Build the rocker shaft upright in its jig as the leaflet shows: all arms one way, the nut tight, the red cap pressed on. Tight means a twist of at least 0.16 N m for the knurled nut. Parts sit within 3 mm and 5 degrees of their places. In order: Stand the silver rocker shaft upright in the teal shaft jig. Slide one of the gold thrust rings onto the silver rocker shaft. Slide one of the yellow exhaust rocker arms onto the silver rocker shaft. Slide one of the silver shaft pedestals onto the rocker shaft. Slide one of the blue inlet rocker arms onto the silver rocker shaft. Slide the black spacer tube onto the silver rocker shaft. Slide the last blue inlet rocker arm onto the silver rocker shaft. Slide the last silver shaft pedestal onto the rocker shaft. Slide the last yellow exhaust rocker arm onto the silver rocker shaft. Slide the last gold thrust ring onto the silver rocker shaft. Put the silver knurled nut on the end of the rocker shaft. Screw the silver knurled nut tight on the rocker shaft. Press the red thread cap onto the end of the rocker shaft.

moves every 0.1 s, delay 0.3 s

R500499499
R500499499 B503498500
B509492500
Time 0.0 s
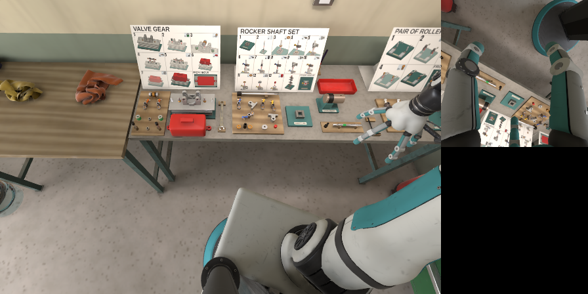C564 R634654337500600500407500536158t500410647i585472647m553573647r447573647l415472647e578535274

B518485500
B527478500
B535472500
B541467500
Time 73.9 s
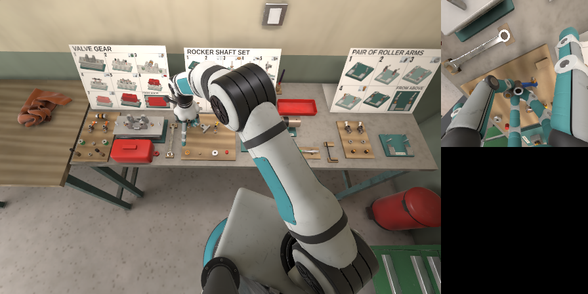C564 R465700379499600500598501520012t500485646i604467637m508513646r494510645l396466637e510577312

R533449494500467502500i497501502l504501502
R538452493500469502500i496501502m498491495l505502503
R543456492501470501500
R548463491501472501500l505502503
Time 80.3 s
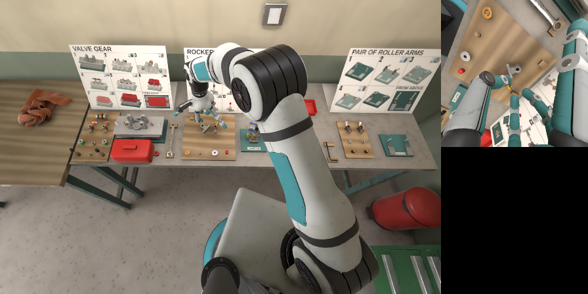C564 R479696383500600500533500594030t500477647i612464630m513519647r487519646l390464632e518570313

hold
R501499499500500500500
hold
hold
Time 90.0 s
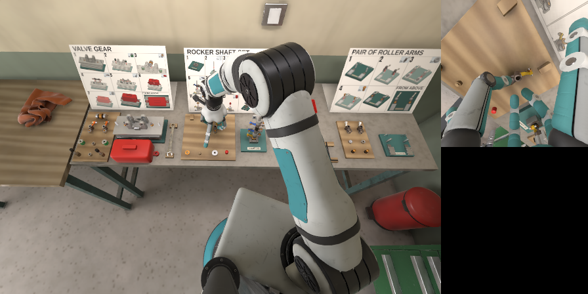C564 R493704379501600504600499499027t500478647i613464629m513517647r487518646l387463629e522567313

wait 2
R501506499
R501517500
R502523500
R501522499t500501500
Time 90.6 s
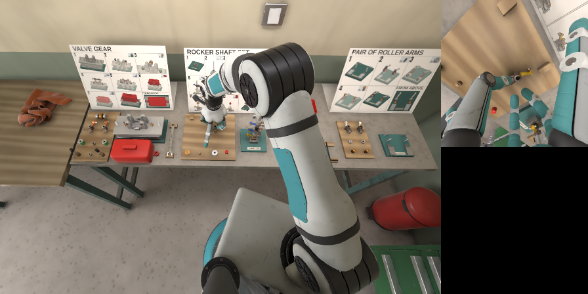C564 R493704379501600504600499498027t500478647i613464629m513517647r487518646l387463629e522568314

R501514498t500505500m497497500r502497500
R501505499t500506500m497496500r504494500
R500500499t500506500m497496500
R500500499t500506500m497496500
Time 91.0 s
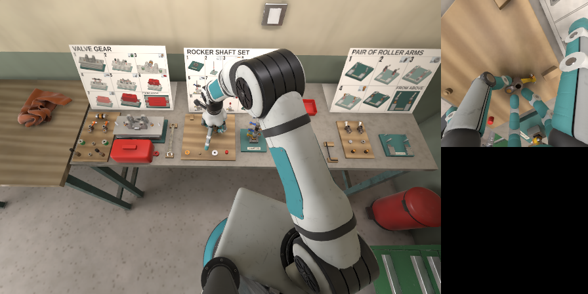C564 R493713379501600503600499498027t500478647i613464629m513517647r487518646l387463629e521573316

Rt500503500m497496500r500499500
R501500499t500504497i499500501m498497498r502497498l501500501
Rt500507495i496501503m497494496r504494496l503501503
R501499499t500511493i494502505m495492494r506492495l507502506
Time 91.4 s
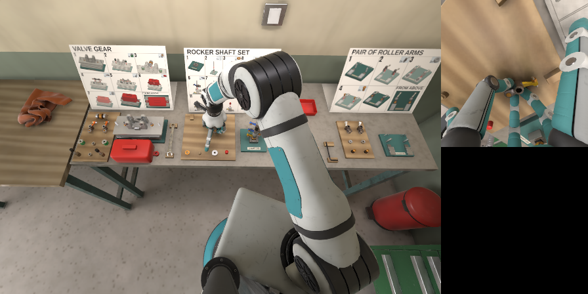C564 R493715379501600503600499498016t500485648i613464629m510514647r490513647l387463629e521574317

R500490499i494502505l507503506
R500477499t500511494i494502505m496492495r503493497l507502506
R502463498500494501500i494502505r501494497l506502505
R506452497499485501500i494502505l506502505
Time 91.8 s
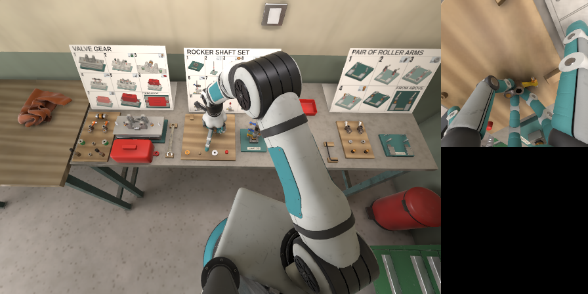C564 R494715379501600503600499498013t500486646i608465633m508513646r493511645l391464633e521573317

R508446497499476500500i494502504m497491495r501494497
R510445497499469500500i494502504
R514446496499465500500
R518447495499464501500i495502503m498491496r500494498
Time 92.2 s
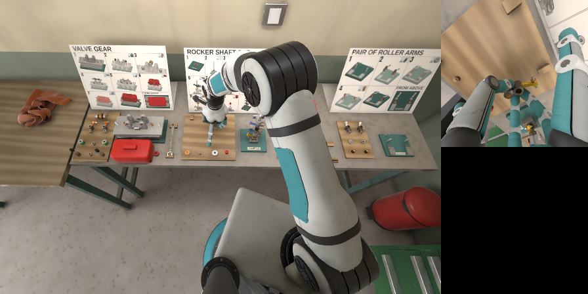C564 R495697379500600503599500514012t500486646i602467638m508513646r493511645l398467639e526560310

R522450494499465501500
R526452493499466501500
R532456491500466501500i497501502
R539463489500465501500
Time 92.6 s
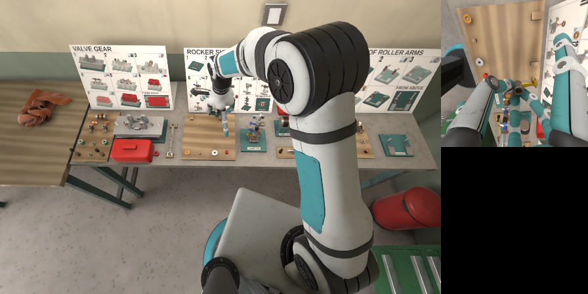C564 R500677378498600502582500557012t500486646i597469641m508513646r493511645l400468640e532550302

R545475487500466502500i497500501m498490495
R550487487501469502500i499500500m499490495r500494497
R550495487501472501500
R547499487501475501500i498501500r499494498
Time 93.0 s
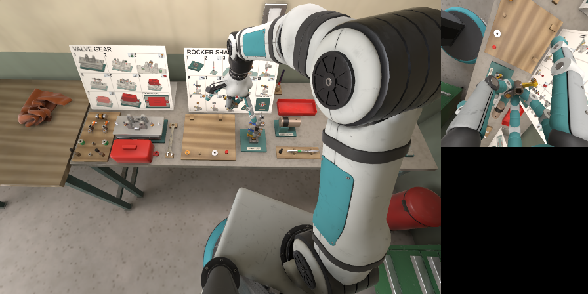C564 R514658374495600501541501591012t500486646i593470644m508513646r493511645l400468640e541540291

R535504490501481501500
R521509494500489500500
R509508496500495500500
R503503498
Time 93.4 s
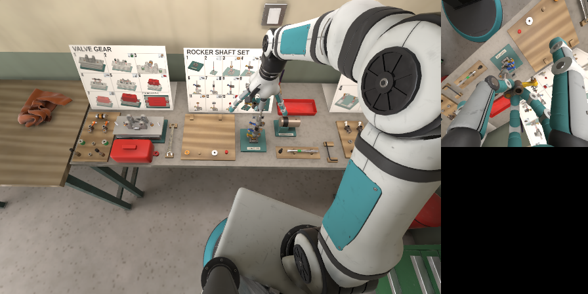C564 R537655368492600500495500600012t500485646i591471644m509512646r493511645l400468640e551535284

hold
hold
hold
R500503500499498498500i500500501m500490495r498494498
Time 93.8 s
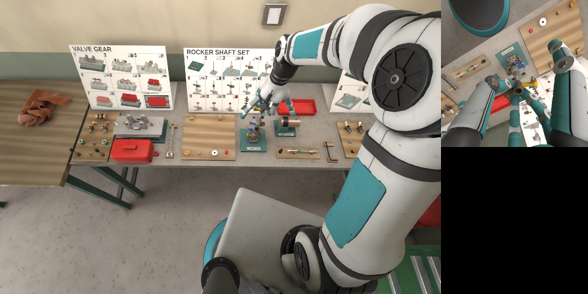C564 R540658367491600499488500599012t500485646i589471644m509512646r493511645l400468640e551536285

R500508501498495496500
R500511500
R500513499
R501518498
R501522498
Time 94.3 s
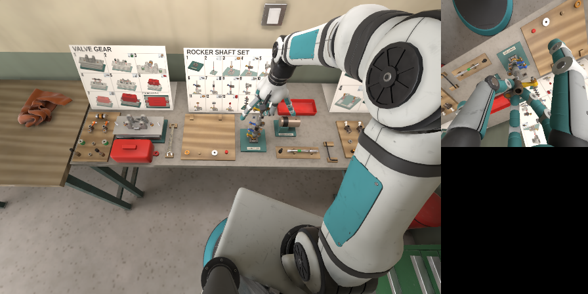C564 R540661368495600497484502599012t500485646i590471645m509512646r493511645l400468640e550537288

R501519499m500490496r497494498
R501514499t500509495m499493497r499496499
R501507498t500503499m500497499r499499500
Rt500499500m500500499r500501500
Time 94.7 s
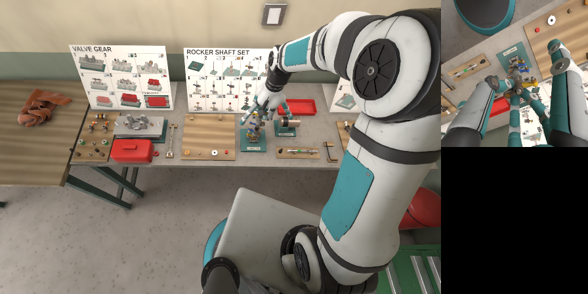C564 R540670368495600497484502599012t500485646i589471645m509512646r493511645l400468640e550540293

R500498499m501500500
Rm501501500r499501500
Rt500499499r498501500
Rt500497499m502502500r497503500
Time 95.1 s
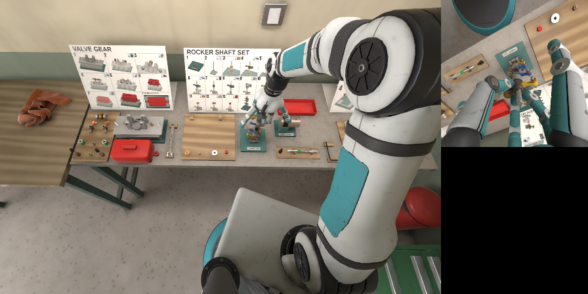C564 R540673368495600497484502599014t500484647i589471645m509513646r493511646l400468640e550541294

Rt500495500m503503500r497503500
Rt500497500
Rt500498500i511496493m501502500r497503500l494498495
Ri513496492r497502501l491497493
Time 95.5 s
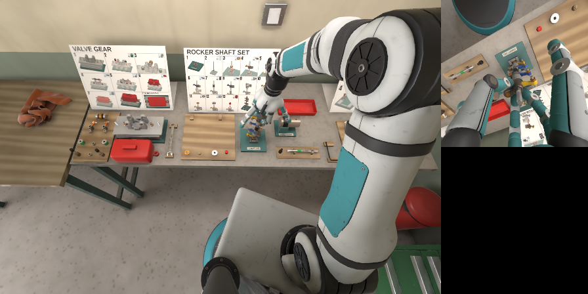C564 R540673368495600497484502599017t500482646i589471645m510514646r492513645l400468640e550541294

R501497498t500498500i515495491m501502500r497503501l493498494
R501486498500499499500t500497500i515495489r497503501
R500473498501499498500t500498501m501502501l495498496
R496464498502500497500t500499500l494498494
